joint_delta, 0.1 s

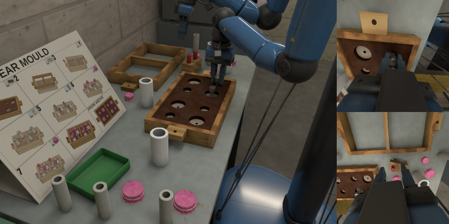R joints 0 5 116 0 -112 0, 475 -213 175, 15 0 -99, 1 -100 0, 44. L joints -49 -3 105 0 -103 -53, 301 -41 70, 0 0 -100, -98 21 0, 21. Torso joints 759. Base. Camera 248 925 555, 20 -81 -55, -97 -24 0

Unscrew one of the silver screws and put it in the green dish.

R500499501500500500500 L499499502500499771479 B500500500
